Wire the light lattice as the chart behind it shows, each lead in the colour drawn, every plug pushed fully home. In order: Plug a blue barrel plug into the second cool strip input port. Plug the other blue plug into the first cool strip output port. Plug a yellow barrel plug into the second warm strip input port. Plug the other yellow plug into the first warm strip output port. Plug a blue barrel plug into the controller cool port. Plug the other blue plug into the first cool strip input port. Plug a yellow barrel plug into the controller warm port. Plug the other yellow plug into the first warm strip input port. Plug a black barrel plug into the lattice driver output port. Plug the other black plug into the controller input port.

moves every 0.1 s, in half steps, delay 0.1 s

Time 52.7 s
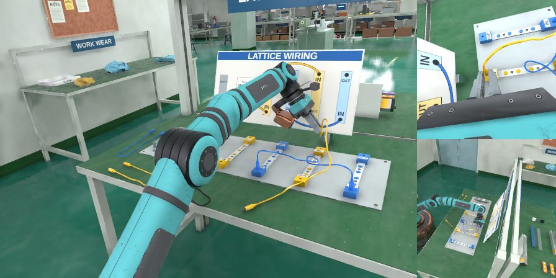C523 R588607496554578469450500413010

R502540499
hold
hold
hold
hold
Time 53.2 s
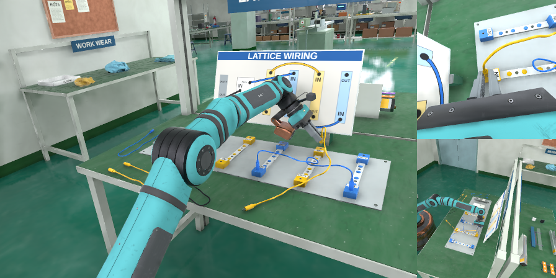C523 R589614496558574467451500413010

hold
R497502499499500498500
R496506498
R496510498
R496510498
R497510499
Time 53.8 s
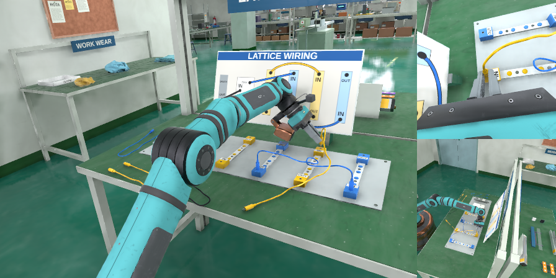C523 R589616496559574466451500413010

R497510499
R497512499
R497514499
R497518499501500502500
R499526498502500503500
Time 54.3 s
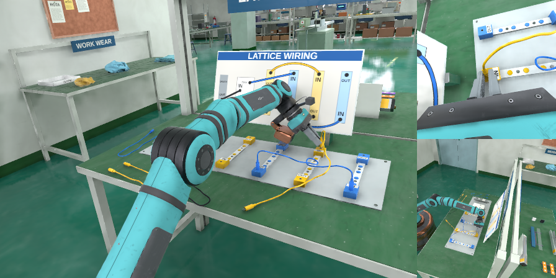C523 R589618496559573466451500413010

R499534498503500505500
R499538498502500508500
R499538498
hold
R499516498500502504500
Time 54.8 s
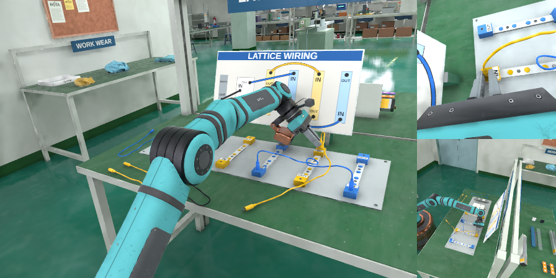C523 R589620496559574467451501413010

R499498498498502501500
R497494499
hold
hold
hold
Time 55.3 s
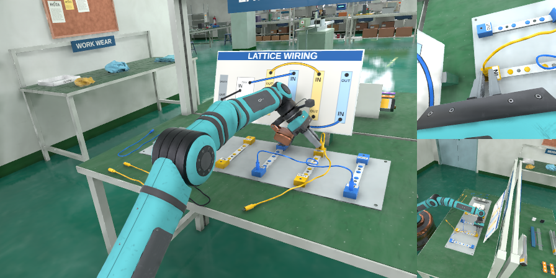C523 R589620496559573465450499413010

R497494499502498499516
hold
hold
hold
R492488502
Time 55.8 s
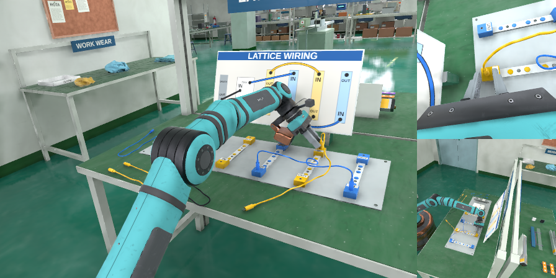C523 R589620496559574467451500413026

R478472510
R464446513502504503500
R453414510504508507500
R449394492507514512503
R450386469508520514500
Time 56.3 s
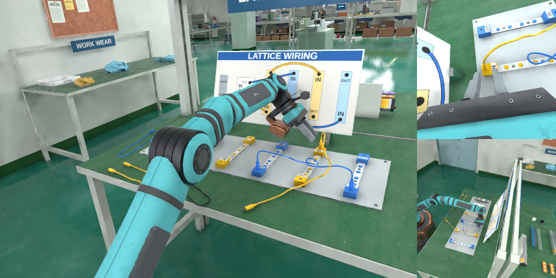C523 R583611498556575466449500414027

R446402446510524513500
R444430432509526511500
R446458430507524510500
R455476441506520508500
R470488460
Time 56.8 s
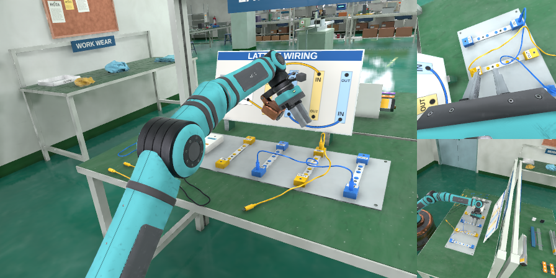C523 R572595486543582463435500424029

R482492479503508503500
hold
hold
hold
hold
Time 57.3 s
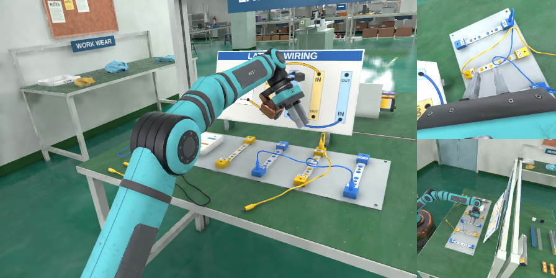C523 R570595484541583462432500426029

R488496487500508500500
R478496474500516500503
R463496455500530500500
R454496442500540500500
R445496432500546500500
R441496430500550500500
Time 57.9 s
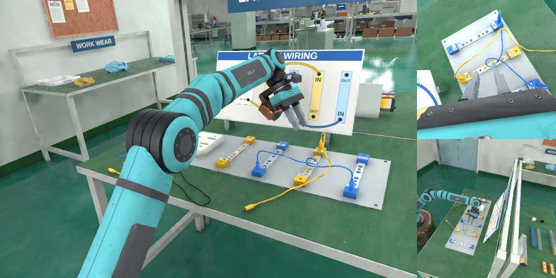C523 R566595478536583457423500436032

R438496428500550500500
R438496429500550500500
R440496430500550500500
R441496430500550500503
R440496431502550501500
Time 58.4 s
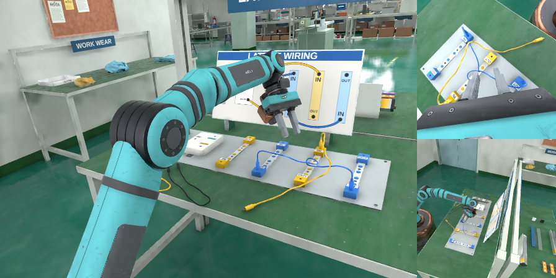C523 R554595464519583448406500466032

R439496431502550501500
R439496430502550500500
R439496431500550502500
R440498434500550502500
R440496434500552500500
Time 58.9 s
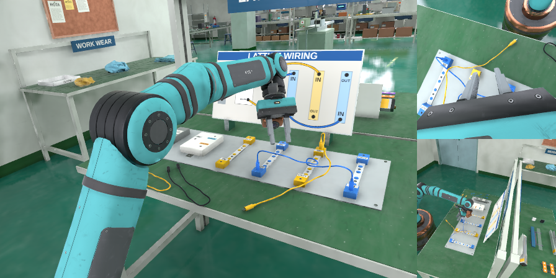C523 R542595450500584445400501501035

R441498434500552500500
R440498434502550500503
R440504436502550500500
R441510436502550499500
R443520440500550500500
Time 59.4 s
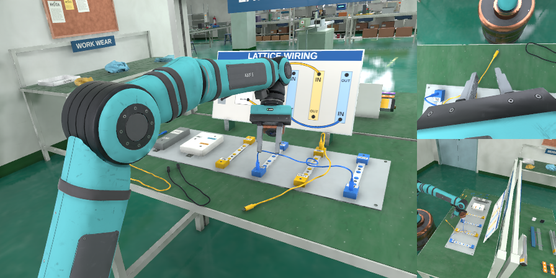C523 R531595437481584449407500536038

R445530444500550500500
R451542449500550500500
R456550455502550499500
R462560463502550499500
R468566472502550499500
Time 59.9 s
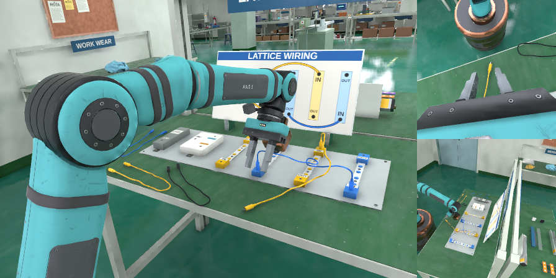C523 R520602426464584459425501566038

R477566480500546500500
R482560487500540500503
R489552492500530500500
R492544494501520498500
R493528496
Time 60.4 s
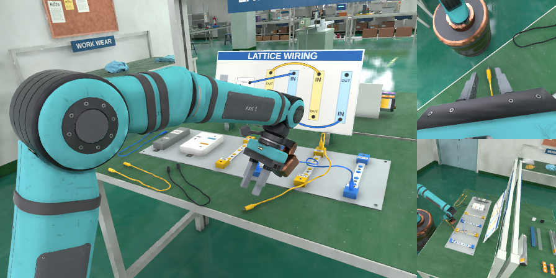C523 R516615422454584472448501586038

R496514500501504498503
hold
hold
R498498499
hold
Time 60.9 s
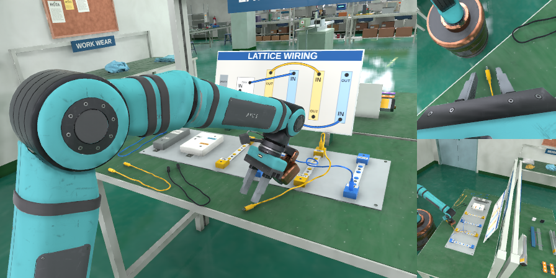C523 R515619422453584474452501588041

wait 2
R498506499502500501479
R498516499503500499500
R498526499
R498530499
R498528499
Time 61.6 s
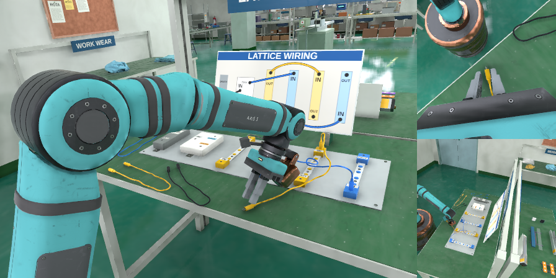C523 R515622422453585475452500588020

R498524499
R498516499
R498512499
hold
hold
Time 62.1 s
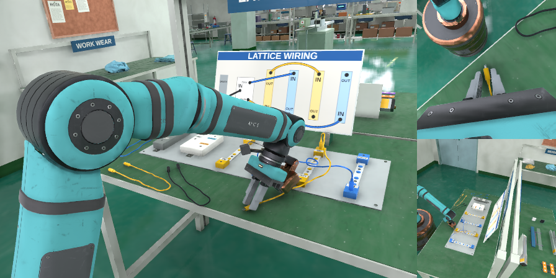C523 R515627422453585475452500588020

hold
R498496499500498500480
hold
hold
hold
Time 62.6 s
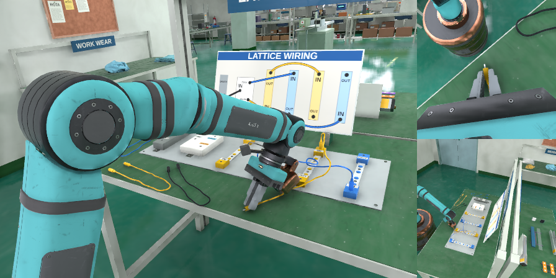C523 R516627422453585474452500588011

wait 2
R499482513503500495500
R501462530506500489500
R504434555512498479500
R508414573517496468500
R512400585522496460500
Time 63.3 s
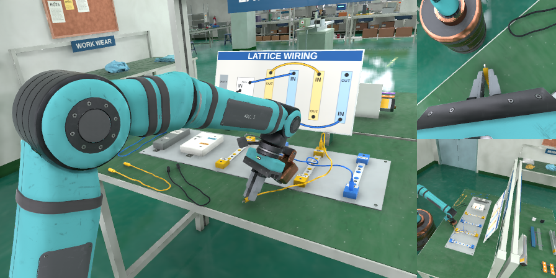C523 R516621427459588477451500587011

R512396592525494456500
R514402600525496457500
R515410609527494458500
R516422617527494458500
R515434626528494458500
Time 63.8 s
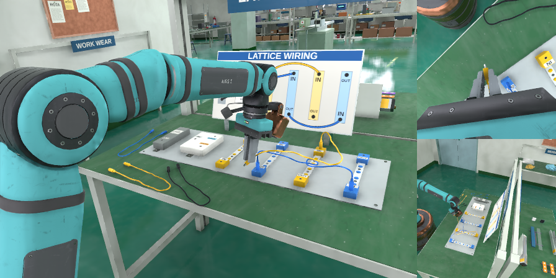C523 R520600450491599494447500585011

R516450634528494459500
R516464640529494457500
R517478644530494457500
R518488645530496458500
R516494645529496457500
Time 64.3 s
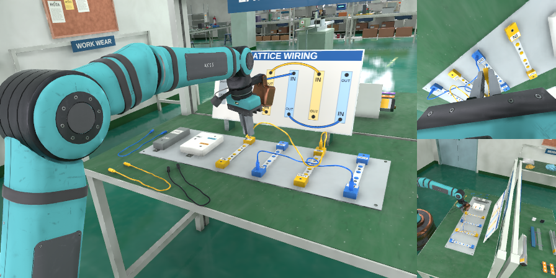C523 R523593475517598511444500583011

R515494645529494457500
R515498645531494458500
R516504642531494458500
R516518641532494459500
R514534635532494459500
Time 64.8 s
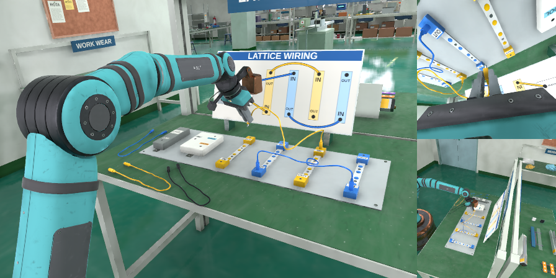C523 R527593504543585530442500581011

R513554625530494458500
R512570613530494460500
R509580592527494463500
R507578570526494469500
R502570550520494477500
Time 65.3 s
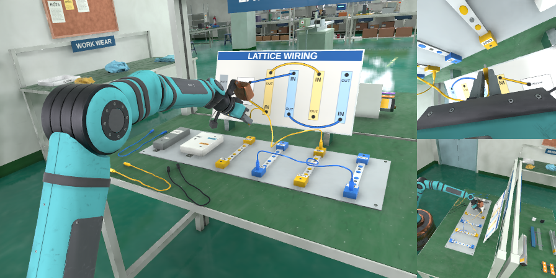C523 R530605528562563547439501579011

R501554534514496485500
R501534518
hold
hold
hold
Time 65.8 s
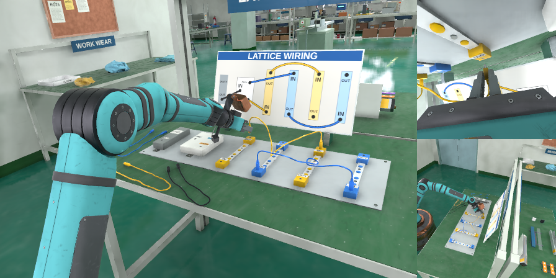C523 R530614534566553553437500578011

hold
hold
hold
hold
R501498498
hold
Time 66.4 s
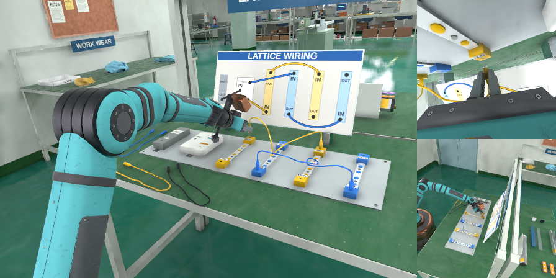C523 R530614534566553553437500578011

hold
R500502497501500498500
R500508497
R500512500
R500512500
R500512500
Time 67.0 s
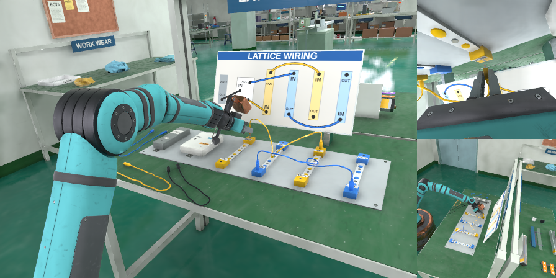C523 R530615534566553553437500578011

R500510497
R500512497
R498514499
R498520499499500502500
R498528499496500502500
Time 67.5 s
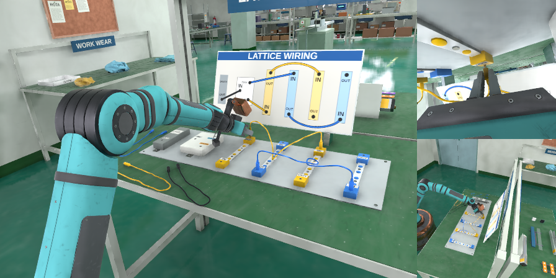C523 R531618534566552554437500578011

R500536500495500506500
R501538498492500507500
R501540498
R501536498
R501518498496500505500
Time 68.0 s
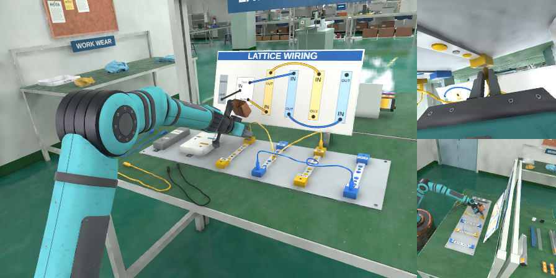C523 R530619534566552554437500578011

R501498498500500500500
R500494497
hold
hold
hold
hold
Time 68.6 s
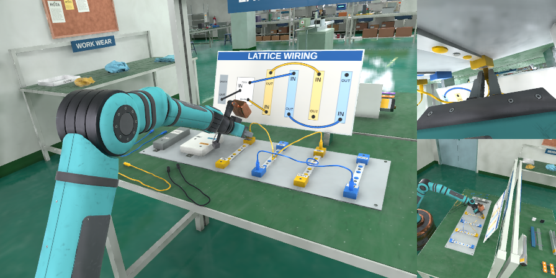C523 R530620534566553553437500578011

hold
R500494497500502500515
hold
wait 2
R494490495
R481474485
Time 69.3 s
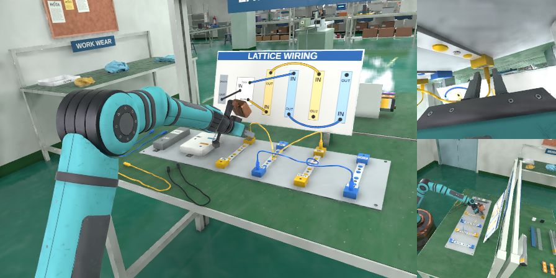C523 R530619534567553553438500578026

R461454482500498500500
R439438487500496500500
R417438508499494502503
R398456533497492503500
R387476552496492505500
